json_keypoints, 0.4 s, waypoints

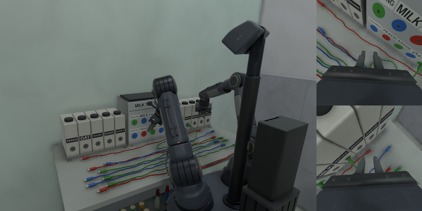R 590 -376 145, 40 -31 -87, -61 -79 0, 24. L 553 83 145, 43 26 -86, 52 -85 1, 24. Base. Camera -468 657 632, 82 -50 -27, -52 -86 3
{"right": {"points": [542.4, -339.2, 248.6, 603.5, -358.5, 144.7, 576.4, -393.5, 144.8]}, "left": {"points": [500.5, 52.1, 248.3, 564.1, 64.8, 145.0, 541.2, 102.0, 144.7]}, "base": [0.0, 0.0, 0.000]}

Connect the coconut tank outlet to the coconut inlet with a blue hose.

{"right": {"points": [548.8, -370.1, 235.0, 595.7, -413.1, 130.9, 556.3, -433.3, 130.9]}, "left": {"points": [487.9, 147.3, 248.2, 542.0, 182.4, 144.7, 507.1, 208.8, 144.7]}, "base": [0.0, 0.1, 0.000]}
